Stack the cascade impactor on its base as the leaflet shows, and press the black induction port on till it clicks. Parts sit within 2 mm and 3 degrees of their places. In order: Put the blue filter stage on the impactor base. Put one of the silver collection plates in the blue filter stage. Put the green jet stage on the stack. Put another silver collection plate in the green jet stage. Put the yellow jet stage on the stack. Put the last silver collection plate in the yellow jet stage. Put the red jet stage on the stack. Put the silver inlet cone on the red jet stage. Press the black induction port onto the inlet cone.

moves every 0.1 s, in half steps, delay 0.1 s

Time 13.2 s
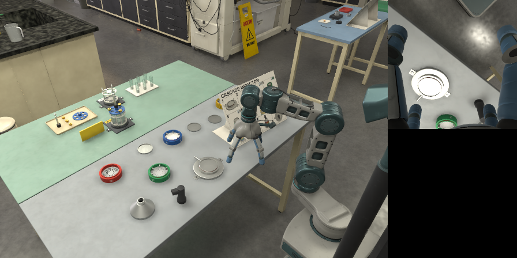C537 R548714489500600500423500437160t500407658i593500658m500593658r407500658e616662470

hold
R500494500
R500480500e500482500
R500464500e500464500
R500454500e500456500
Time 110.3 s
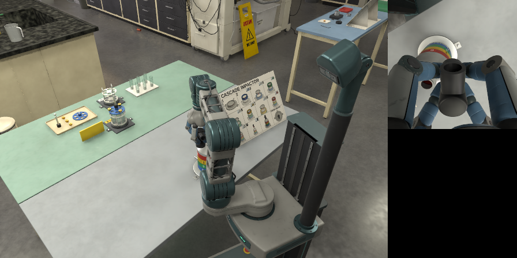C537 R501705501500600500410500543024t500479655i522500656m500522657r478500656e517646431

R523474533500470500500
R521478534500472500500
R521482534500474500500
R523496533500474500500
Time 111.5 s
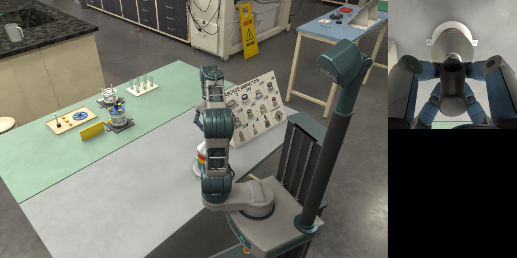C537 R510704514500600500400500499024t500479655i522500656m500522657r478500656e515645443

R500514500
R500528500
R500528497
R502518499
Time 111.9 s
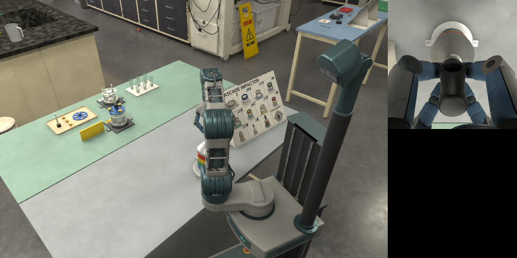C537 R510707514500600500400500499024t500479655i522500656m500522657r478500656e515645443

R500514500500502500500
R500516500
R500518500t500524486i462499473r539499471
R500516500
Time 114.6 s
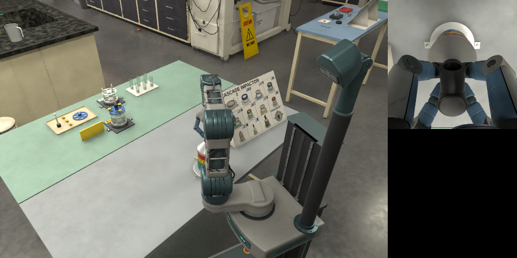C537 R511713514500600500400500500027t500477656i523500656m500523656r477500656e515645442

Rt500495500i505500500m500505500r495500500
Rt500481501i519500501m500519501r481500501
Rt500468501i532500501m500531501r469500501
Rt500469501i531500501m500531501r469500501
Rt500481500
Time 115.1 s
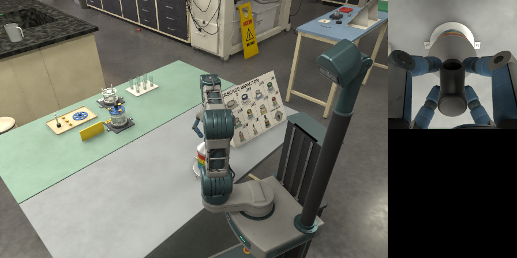C537 R510713514500600500400500500060t500460657i538500657m500539657r461500657e515645443

Rm500510500r490500500
hold
hold
hold
hold
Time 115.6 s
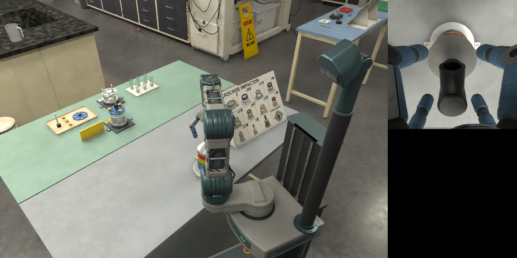C537 R510713514500600500400500500099t500441657i559500657m500559658r441500658e515645443

hold
Re508504504
hold
Re515510503
Re520512502
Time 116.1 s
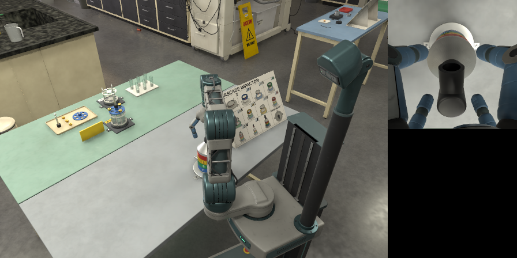C537 R511712514500600500400500500099t500441657i559500657m500559658r441500658e516646443

R500502500e523514502
Re521514500
Re527514501
Re534512506
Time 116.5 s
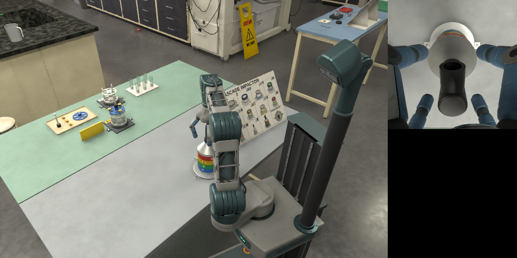C537 R510713514500600500400500500099t500441657i559500657m500559658r441500658e520649443

Re538510507
R498500501e547512510
Re565516515
Re585518523
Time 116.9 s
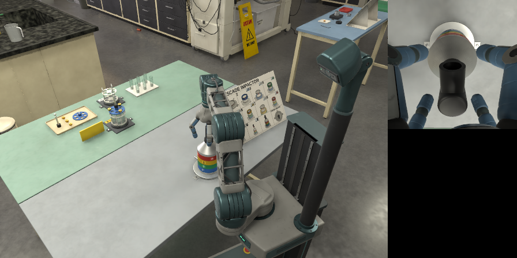C537 R510713514500600500400500500099t500441657i559500657m500559658r441500658e523650444

R500494500e592522525
R498488501501500502500e600524525
R507470499504500502500e611512529
R498452501507500502500e490484482
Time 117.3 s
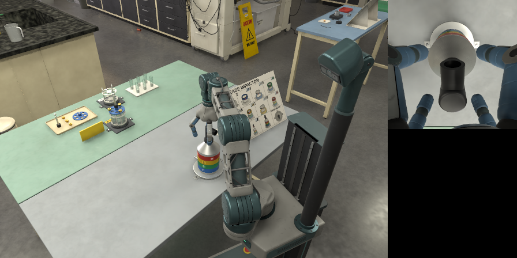C537 R511710514499600500400499500099t500441657i559500657m500559658r441500658e527653445

R500438497507500505500e477478475
R505426490505500506500e518498493
R508428488502500509500e627536542
R512438480504498507500e618526537
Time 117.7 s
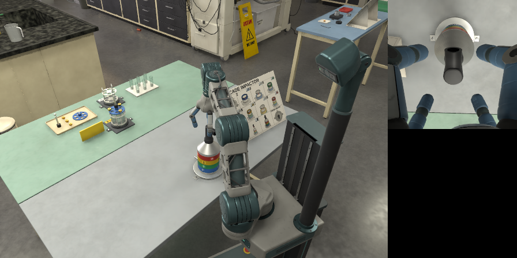C537 R510696514497600505400497500099t500441657i559500657m500559658r441500658e527652442

R513458481e612514524
R510476478e602520518
R513488484e596526521
Re594530528
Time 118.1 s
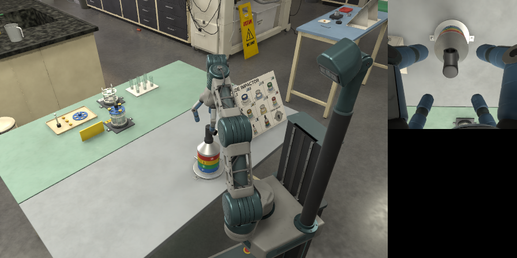C537 R514688510495600506400495500099t500441657i559500657m500559658r441500658e528652441

Re594532531
Re594534531
Re594534531
Re594532531
Re594532531
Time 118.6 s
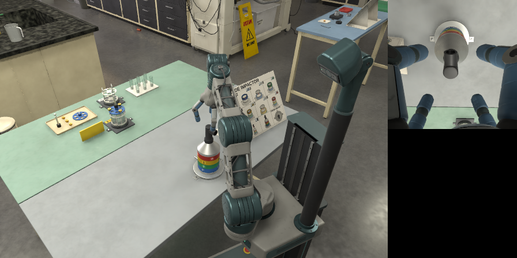C537 R514688510495600506400495500099t500441657i559500657m500559658r441500658e528651441

R500496497
hold
hold
hold
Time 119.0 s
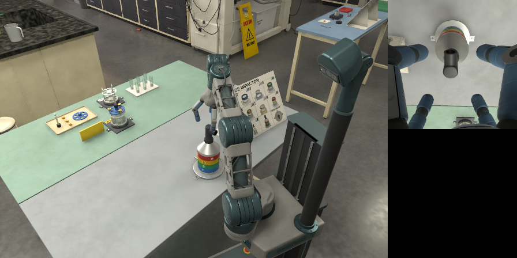C537 R514687509495600507400495500099t500441657i559500657m500559658r441500658e528651440

hold
hold
hold
hold
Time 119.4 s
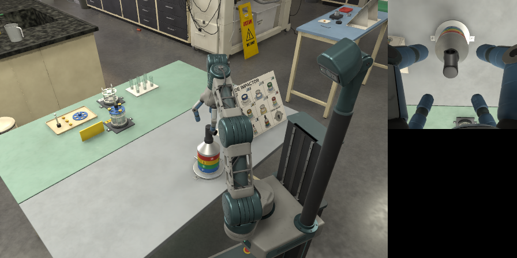C537 R514687509495600507400495500099t500441657i559500657m500559658r441500658e528651440

hold
hold
hold
hold
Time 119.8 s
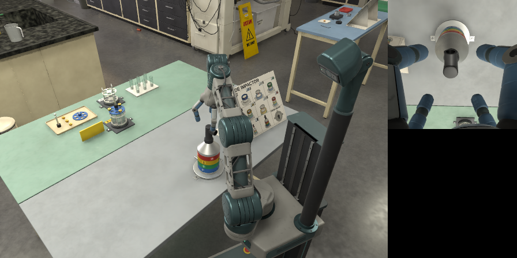C537 R514687509495600507400495500099t500441657i559500657m500559658r441500658e528651440

done
